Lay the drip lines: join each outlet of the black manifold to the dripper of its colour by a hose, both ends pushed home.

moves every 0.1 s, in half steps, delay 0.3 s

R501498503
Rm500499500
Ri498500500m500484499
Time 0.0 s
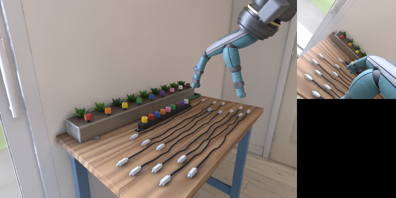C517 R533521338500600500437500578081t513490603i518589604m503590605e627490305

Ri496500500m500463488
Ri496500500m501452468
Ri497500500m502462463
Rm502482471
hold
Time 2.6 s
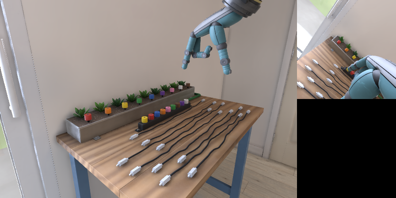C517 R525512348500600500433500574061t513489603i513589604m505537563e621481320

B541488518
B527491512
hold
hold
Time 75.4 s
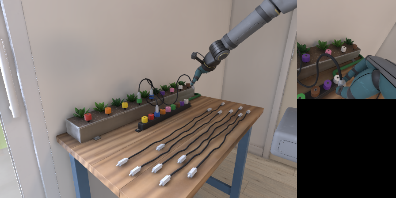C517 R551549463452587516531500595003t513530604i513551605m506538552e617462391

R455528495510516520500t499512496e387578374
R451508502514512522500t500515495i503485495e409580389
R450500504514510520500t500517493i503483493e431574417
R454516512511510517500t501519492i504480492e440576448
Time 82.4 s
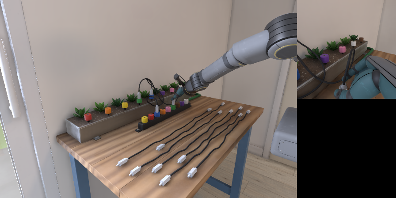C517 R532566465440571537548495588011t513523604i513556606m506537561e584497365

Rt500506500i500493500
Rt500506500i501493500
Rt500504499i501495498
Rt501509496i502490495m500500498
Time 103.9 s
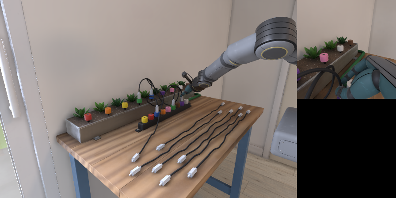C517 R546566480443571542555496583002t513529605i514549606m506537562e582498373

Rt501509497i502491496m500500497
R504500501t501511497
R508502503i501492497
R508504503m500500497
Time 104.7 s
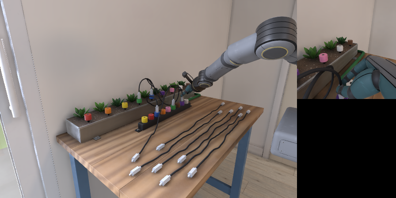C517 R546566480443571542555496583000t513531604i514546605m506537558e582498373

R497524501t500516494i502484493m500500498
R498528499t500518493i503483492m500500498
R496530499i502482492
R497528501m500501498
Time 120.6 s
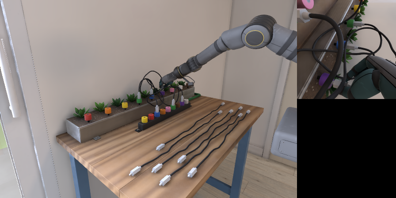C517 R520559493478568570404497472000t510532603i513551605m506538553e592492409

Rt508529484
hold
hold
R503508503
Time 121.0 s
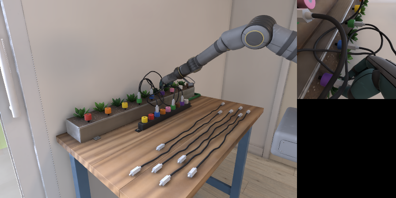C517 R521559493477568570404497472000t511532603i513551605m506538553e592492409

R502502501t506523489i505474487
R502500501t502508497i501490497
R502502501t499500500i500501500
Rt500499500i500501500
Rt500499500i500502500
Rt500498500i500501500
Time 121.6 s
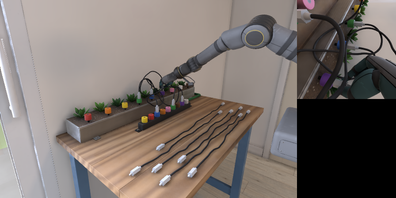C517 R521559493478568570404498472002t511530603i513552605m506538553e592492409

Rt500497500i500502500
Rt500497500i500502500
hold
hold
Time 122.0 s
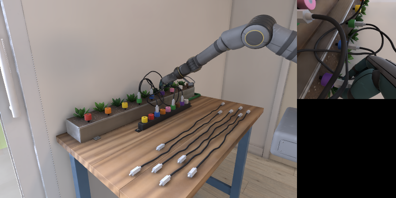C517 R521559493479568570404499472006t510529603i513555606m506538553e592492409

R500498500t501497501i500499500m500499504
R500490500499500502500t502497501m500500505
R499482502499500504500
R499476502498500506500m499501503
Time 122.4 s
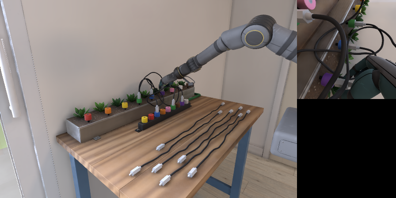C517 R521559493479568570404499472009t511526603i513557606m506538554e592492409

R499474502498500506500m499500502
R499480502
Rm500500502
Rm500500503
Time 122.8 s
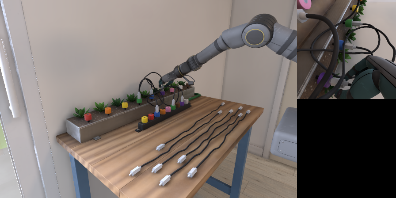C517 R520557493477569569404496472010t512524604i513556606m505538558e592491409

R500498500m500500503
R500498500m500499503
hold
Rm500499501
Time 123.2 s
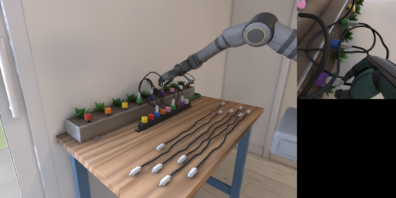C517 R520555493477568569404495472010t512524604i513556606m505538561e593490409

hold
R499500497
R496500492t500502500i500496500
Rt500504500i500494500
Ri500493500
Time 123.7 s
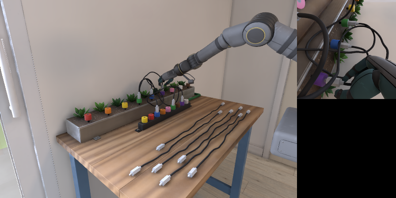C517 R520555493477568569404495472010t512524604i513556606m505536563e593490409

Rt500504500i501493499
Rt500504500i501493499
Rt500504500i501494499
Rt501502499i501497499m500500499
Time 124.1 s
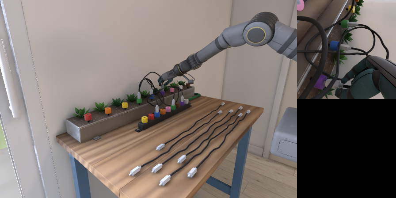C517 R520555492477568569404495472004t512527604i513550606m505536563e593490408

Rt501507498i501492497m500500498
Rt502515495i503485494m500500497
Rt502517494i503483493
Rm500500497
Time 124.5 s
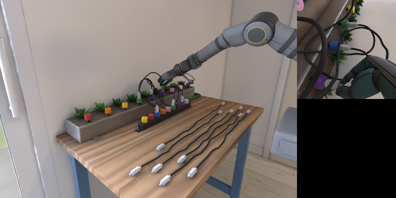C517 R520555492477568569404495472000t512528604i514546605m505536562e593490408

R504504506t502517493i501483492m500500497
R506502508t502514495i502485494
R506504508t502509497i502491496m500500497
R506508506t502511497i502489496
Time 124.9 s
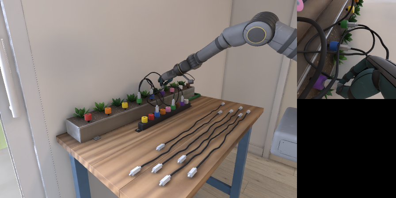C517 R519555492476568569404495472000t512530604i515545605m505536560e593490408

R505512504t502513496i502487495m500500497
R503516503t502515495i502485494
R503518503t503517494i503483493m500500498
R502522505t503517493i503482492m500501498
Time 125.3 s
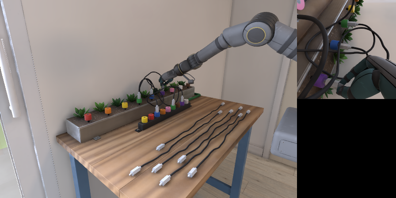C517 R520555492476568569404495472000t512530604i514545605m505537556e593490409

R504524506
R504528508i503481492
R506532508
R506534508
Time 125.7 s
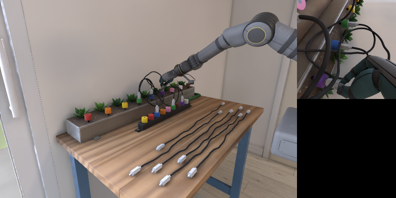C517 R520555492476568569404494472000t511531604i514546606m505537554e593490409

R506536508
R507538511
hold
hold
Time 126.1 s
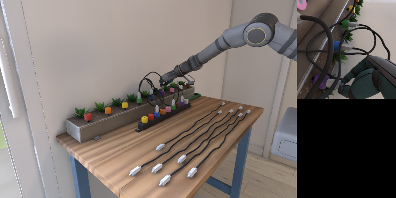C517 R520556492475568569404494471000t510533603i513547606m505538553e593491409

R509536511
hold
hold
hold
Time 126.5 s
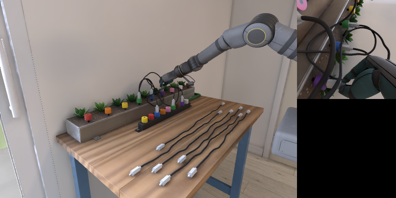C517 R520557492475567569404494471000t510534603i513548606m505538553e592491409

R505516504
R504502501t504514495i504479491
R502500501t504508497i503486494m500500502
R502500501t503497500i501499498m500500504
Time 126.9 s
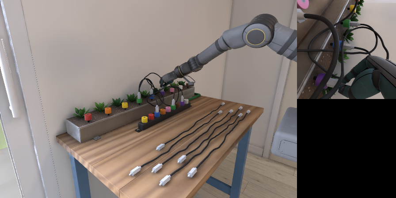C517 R520557492475567569404493472000t510533603i513548606m505538553e593491409

Rt502490501i500509499m500498507
Rt501489501i499510499m500499507
Rt501490501i499510500
Rt500495500m500500502
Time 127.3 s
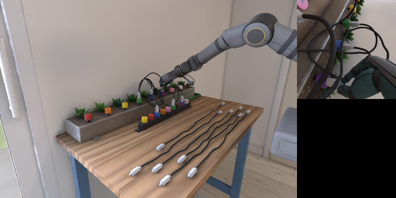C517 R520557493476568569404495472000t512531604i514548606m505537556e593490409

Ri499502500m500500502
R501496498i500499500
R505486487
R512468472
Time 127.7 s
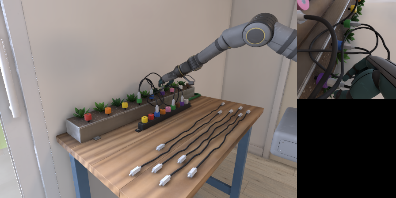C517 R520557492477569569404495472014t513521604i513559605m505536561e593490409

R520446454
R526424443
R530402436494502498500
R535386436488506498500e554418436
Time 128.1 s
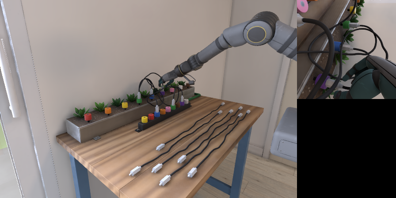C517 R521554490477568569404495472014t513521604i513558605m505536563e594486406

R537380435479514495500
R537388430469522492500
R532422418461526491500
R527460410456530491500
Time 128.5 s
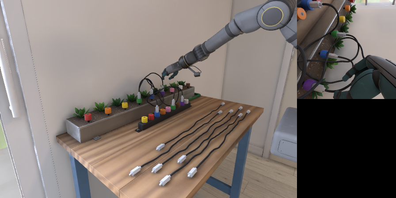C517 R526540480478570567404495473014t513521604i513557605m505536563e602473397

R520498405454530493500
R513520407454530493500
R510532410455530495500
R506534415455530495500
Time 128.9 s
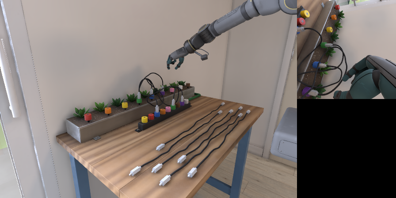C517 R531529467489583555401495487014t513521604i513557605m505536563e607467387

R501534416454528499500
R496530418454528499500
R492526419454528503500
R487524421454528503500
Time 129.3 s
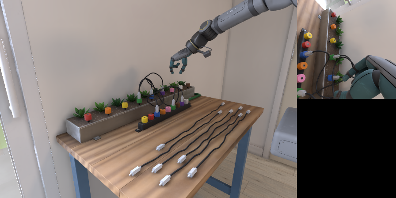C517 R533533453498594534400497504014t513521604i513557605m505536563e608466381

R482520422456528506500
R478518423455528508500
R474514421454528510500
R472512421456528510500
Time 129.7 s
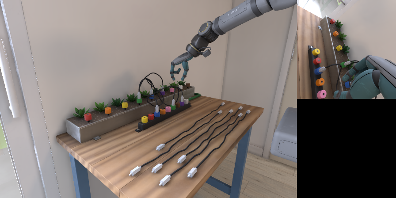C517 R531538439501599511402498519014t513521604i513557605m505536563e608466377

R470510422456528512500
R470510420457526515500
R470512420456526517500
R470516416457526519500
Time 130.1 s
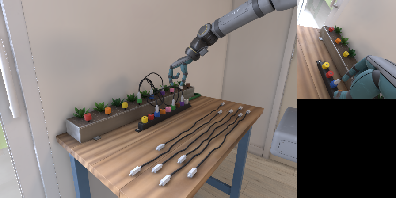C517 R527540426496599488406500534014t513521604i513557605m505536563e608466375

R470526416457528519500
R470540416459528522500
R472562423461528522500
R477586431462526523500e462526489
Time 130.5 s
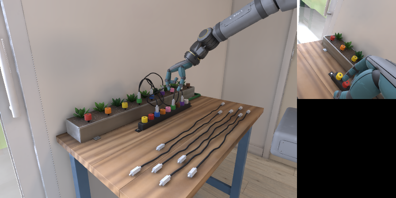C517 R522542412484593467412502547014t513521604i513557605m505536563e609466374

R483612445464526524500e438548479
R486628459466524524500e417570470
R490628473476520519500e416582469
R492620480485514514500e423584472
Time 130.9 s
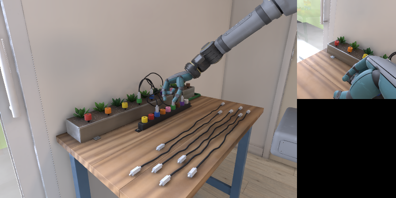C517 R517551399468582452419503558014t513521604i513557605m505536563e605468372

R493598485
R494578487
R496550492
hold
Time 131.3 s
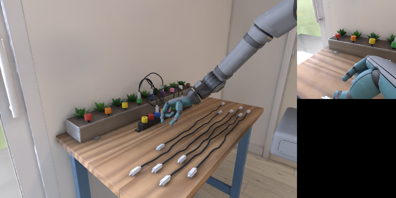C517 R515571394456571445425504565014t513521604i513557605m505536563e593481368

hold
hold
hold
hold
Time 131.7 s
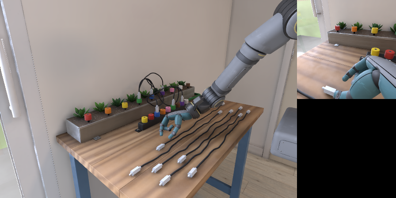C517 R515579393455571445425504566014t513521604i513557605m505536563e590485367

hold
hold
R499496502
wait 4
R494508492500502500500
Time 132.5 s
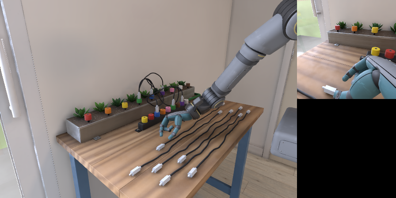C517 R514579393455571445425504566014t513521604i513557605m505536563e590485367

R489518483
R482532477
R481538476500502500500
R485538482
R491532489e486532485
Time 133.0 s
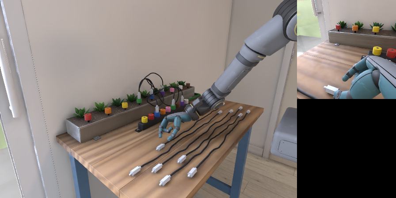C517 R513581391455571446426504567014t513521604i513557605m505536563e589487366

R497520497e491522489
hold
R501506503
Rt500502500i499499500
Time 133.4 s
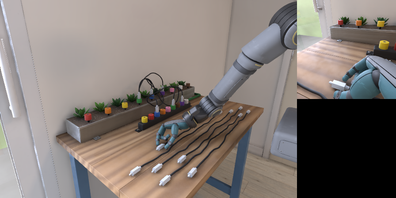C517 R511586388454571446426504567013t513521604i513557605m505536563e587492364

Rt500504500i499497500
R502504501
Rt500504500i500497500
Rt500503500i500496500
